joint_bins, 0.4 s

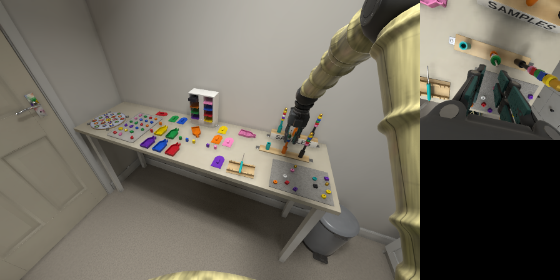R joints 133 1 -8 85 8 -48 2, 856 -301 945, 1 0 -100, -24 -97 -1, 28. Torso joints 595. Camera 136 12 1456, 78 11 -62, 14 -99 0

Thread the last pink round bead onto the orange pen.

136 133 127 167 127 159 122 65 128
